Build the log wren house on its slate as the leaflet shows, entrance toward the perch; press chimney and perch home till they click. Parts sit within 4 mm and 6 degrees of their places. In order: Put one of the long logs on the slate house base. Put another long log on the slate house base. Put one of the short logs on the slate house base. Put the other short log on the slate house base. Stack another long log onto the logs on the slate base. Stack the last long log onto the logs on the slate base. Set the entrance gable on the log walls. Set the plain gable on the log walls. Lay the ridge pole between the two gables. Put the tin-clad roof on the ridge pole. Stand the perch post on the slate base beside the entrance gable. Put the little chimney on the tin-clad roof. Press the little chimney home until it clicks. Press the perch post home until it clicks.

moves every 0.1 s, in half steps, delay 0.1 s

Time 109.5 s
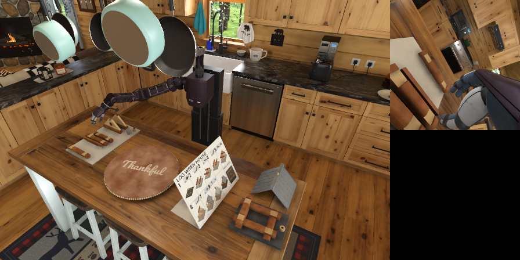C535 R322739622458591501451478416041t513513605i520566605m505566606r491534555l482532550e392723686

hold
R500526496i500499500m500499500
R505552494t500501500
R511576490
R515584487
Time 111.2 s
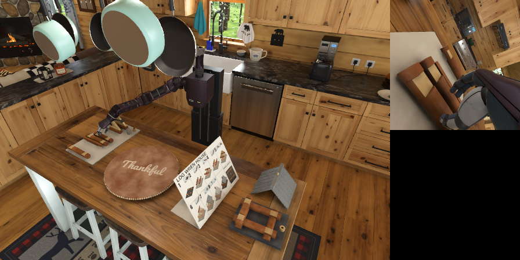C535 R327764620458591501451478416039t513513605i520565605m505565606r491534555l482532550e397734688

R493538497
R492528498
hold
hold
R493506497
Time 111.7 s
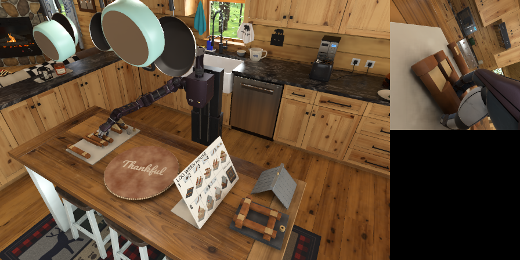C535 R327770620458591501451478416039t513513605i520565605m505565606r491534555l482532550e398736687

hold
Rt500505500i500495500m500494500
hold
Rt500505500i500494500m500494500
Rt500501500i500499500m500499500
Rt500505499i499498499m500497499
Rt501510498i499496499m500495498r500500498l501501498
R492504498t501513497i499494499m500494498
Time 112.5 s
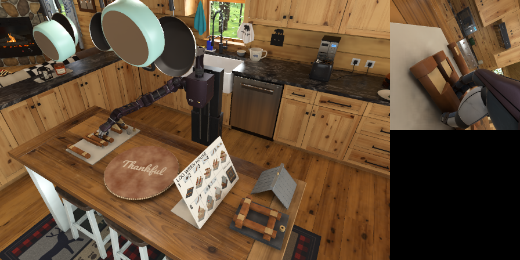C535 R327770620458591501451478416031t513517605i520561605m505561606r491534555l482532550e398736687

R492490498r500500497
R493472497t501513497i499493499m500493498l500500498
R494440495499496502500r500500498
R499414493498490504500r500500498l500500498
R506396487499482506500
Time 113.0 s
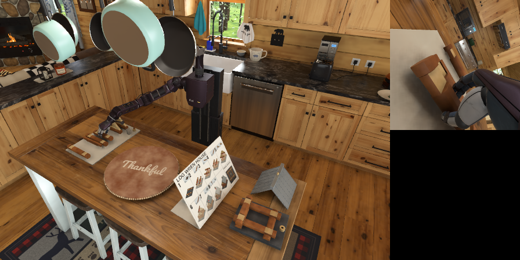C535 R328761619457590500453477415030t513518604i520560605m506560605r491534552l482533547e396732689

R510392483498474508500r500500498l501501498
R513390482498470510500
R514390480497468512500r500501498l500501498
R514390480497466512500
R514392480496466509500
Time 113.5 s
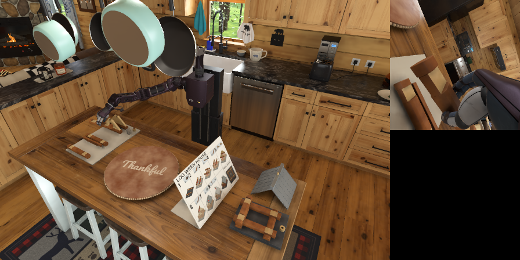C535 R332732615451586487476473407029t513518604i520560605m506560605r492534549l482534544e391722692

R514388480496468509500t500512497m499494498r500501498l500501499
R514388480497468512500
R514388480497468512500
R513394482497468512500
R509410485496474509500
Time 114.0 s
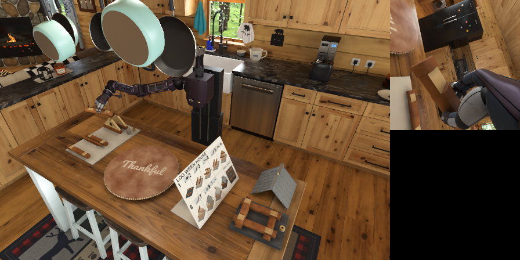C535 R338703610449581471506470405030t513517604i520560605m505560605r492535547l482535543e389711685

R506436487497480505500
R500466491e497474507
R495488496499496502500
R492500498
hold
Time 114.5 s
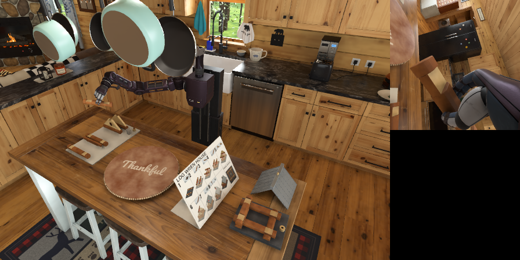C535 R340691608449578464519469407030t513517604i520560605m505560605r492535547l482535543e388705682

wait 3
R493502497
hold
hold
R492502498
hold
hold
R493502497 B500502502
B500508508
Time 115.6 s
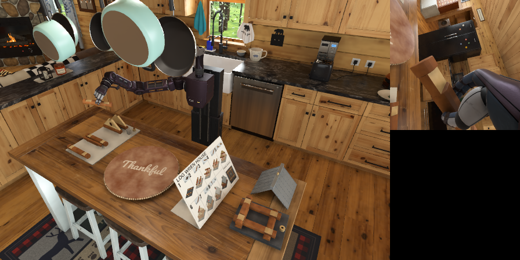C535 R340692608449578463519469407030t513517604i520560605m505560605r492535547l482535543e389705681

B499517516
B498527525
B497536534
B496544541
Rt499513498i500494499r500501500 B495551547
